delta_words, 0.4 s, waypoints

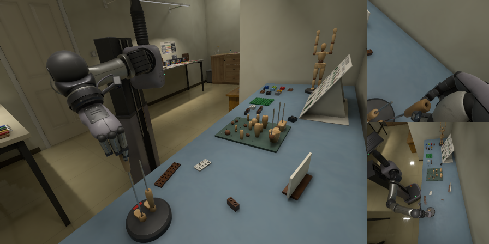R -155 194 308, 4 99 10, 64 6 -77, 6, tips 13 26 104, 13 52 105, 6 38 54, -9 36 48. Base. Camera 1143, -5 40 91, 99 12 0

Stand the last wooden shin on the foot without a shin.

R down 98 away 1 tipaway 6 tipright 7 close 6t501505498i501494498m500500500r500500500 B500500500
